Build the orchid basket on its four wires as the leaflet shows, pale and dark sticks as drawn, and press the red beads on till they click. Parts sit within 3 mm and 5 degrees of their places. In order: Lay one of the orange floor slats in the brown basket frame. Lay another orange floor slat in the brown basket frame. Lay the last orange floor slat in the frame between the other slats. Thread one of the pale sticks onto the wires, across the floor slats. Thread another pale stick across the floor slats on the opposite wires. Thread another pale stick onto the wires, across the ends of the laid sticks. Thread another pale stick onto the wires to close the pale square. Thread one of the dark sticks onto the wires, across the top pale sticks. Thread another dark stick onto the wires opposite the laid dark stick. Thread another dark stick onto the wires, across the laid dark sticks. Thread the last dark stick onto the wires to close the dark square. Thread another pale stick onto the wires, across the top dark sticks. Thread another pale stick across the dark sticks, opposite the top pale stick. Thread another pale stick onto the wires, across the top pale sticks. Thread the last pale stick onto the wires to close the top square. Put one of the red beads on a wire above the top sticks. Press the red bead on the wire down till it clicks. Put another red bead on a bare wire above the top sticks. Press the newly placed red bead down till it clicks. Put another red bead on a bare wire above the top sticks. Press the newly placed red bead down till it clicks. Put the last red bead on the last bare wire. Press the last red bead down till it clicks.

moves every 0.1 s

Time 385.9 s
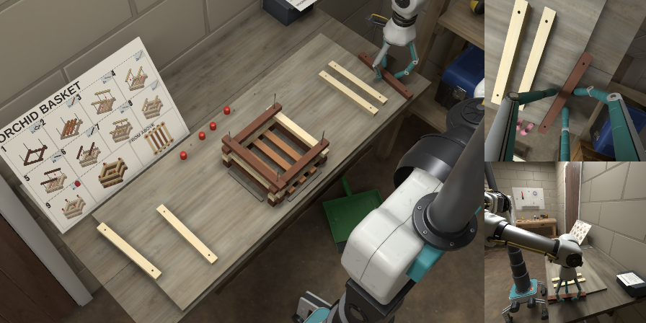C559 R599808511500600500579500561042t500473699i524514700m477514699e656699452

Rt500507501i494496500m506496500
R500498498t500511499
Rt500512498i495497500
Rt500513497
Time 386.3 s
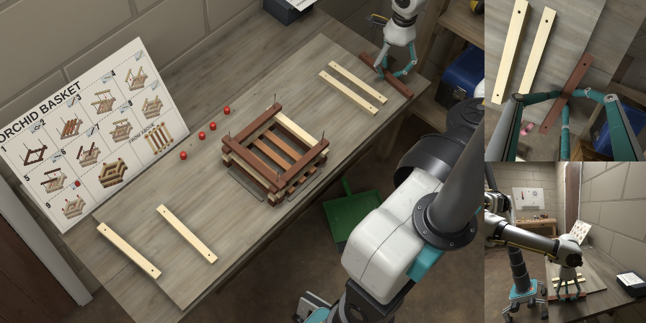C559 R599808511500600500579500561028t500482699i519512700m482512700e656699452

Rt500514496i497497499m502497500
Rt500514495i496494498m503494499
Rt500514495i495490497m504490498
Ri495486496m505487497
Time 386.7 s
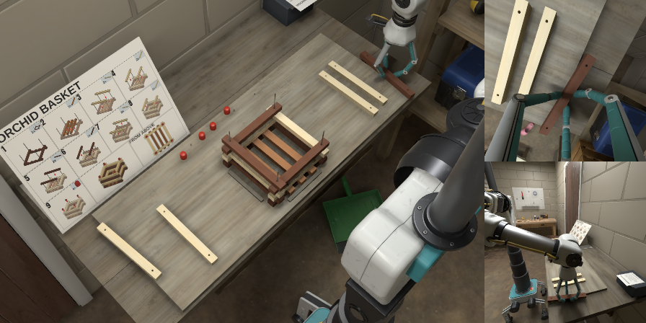C559 R599808511500600500579500561027t500486698i518514700m482513700e656699452

Ri494485496m507484496
Ri493484496
hold
hold
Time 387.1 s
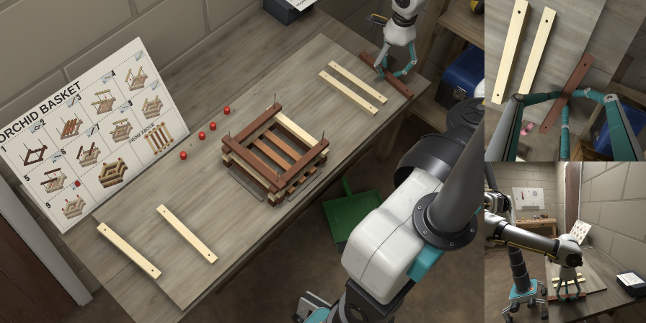C559 R599808511500600500579500561026t500483699i518511699m482511700e656699452

R499492498
R497483496
R488472488
R477465479500499500500
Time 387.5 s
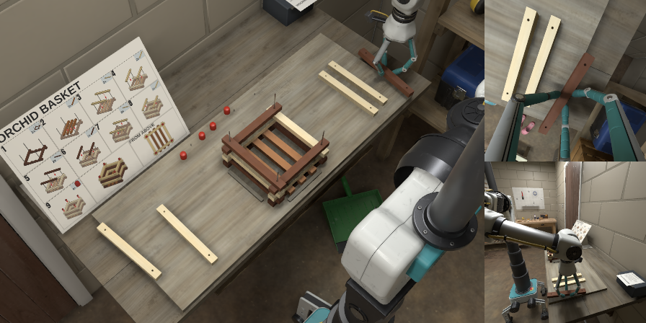C559 R596802508500600500579500562026t500483699i518511699m482511700e657698451

R463463468500498500500
R454465461500497500500
R449470456500497500500
R447472455500497500500
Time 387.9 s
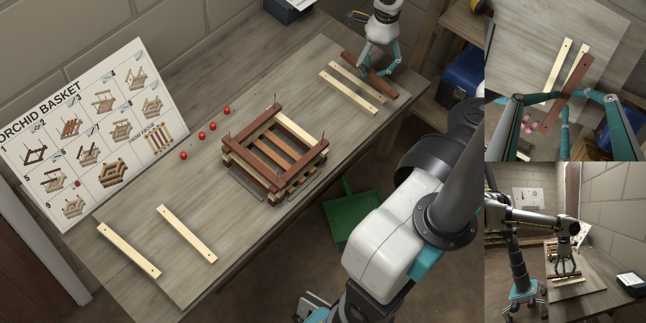C559 R580791495500600500577500564026t500483699i518511699m482510700e656697451

R447475454500497500500
R447475454499497500500
R447475454499497500500
R447475455499497500500e468501521
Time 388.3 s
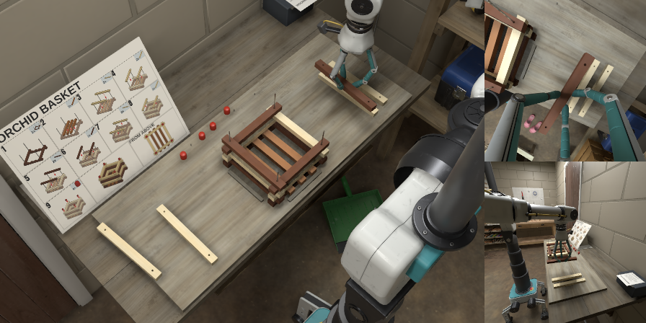C559 R561782479500600500574500567026t500483699i518511699m482510700e648699457

R447476454500496500500
R447476455500496500500
R450477457
R455479461499498500500
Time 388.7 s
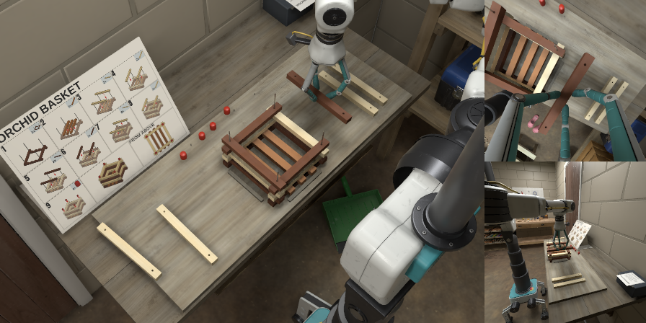C559 R542774463500600500571500570026t500483699i518511699m482510700e632699466

R467484470
R478489479
R489494489
hold
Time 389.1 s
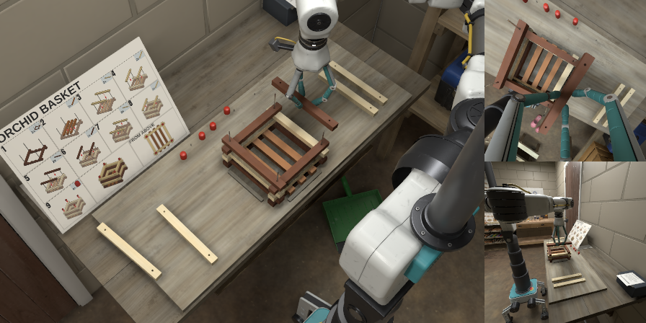C559 R535771456500600500571500571026t500483699i518511699m482510700e622699469

hold
hold
hold
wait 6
R501499498
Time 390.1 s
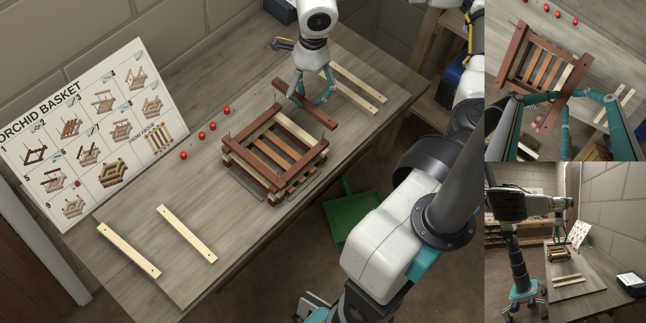C559 R535771456500600499571500571026t500483699i518511699m482510700e622699469

hold
hold
hold
hold
R498500497501500499500
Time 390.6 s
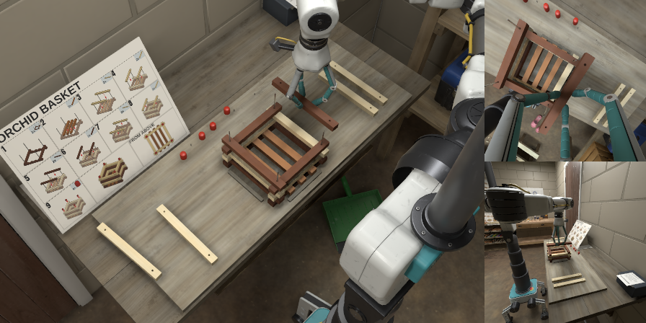C559 R535771456500600500571500571026t500483699i518511699m482510700e622699469

R496500495502499499500
R494500494503499498500
R494500493503499498500
R494500493502500497500
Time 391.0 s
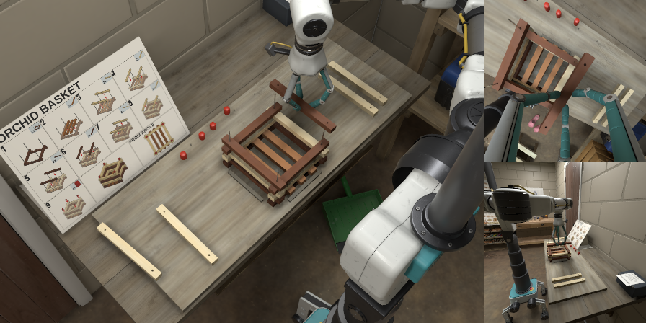C559 R533771455503600503570496571026t500483699i518511699m482510700e618700470

R495501493502500497500
R496501495
R497502496
R499503498
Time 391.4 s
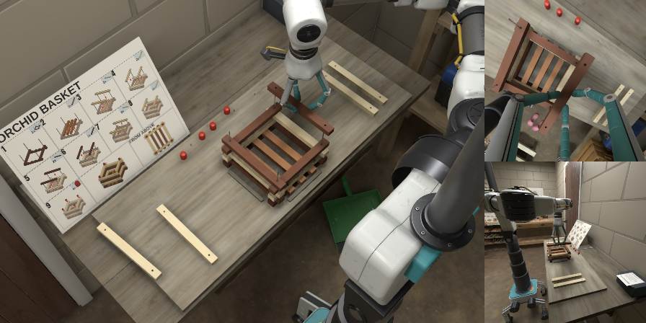C559 R532772454505600504570494571026t500483699i518511699m482510700e615700471

R500505498
R500505498
R500506498
R500506498
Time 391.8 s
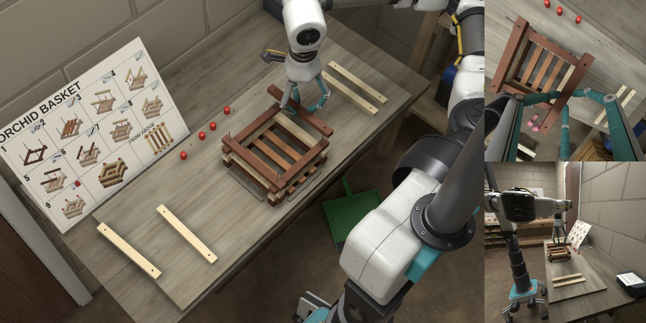C559 R532775454505600504570494571026t500483699i518511699m482510700e615701471

R500506498
R500504499
hold
hold
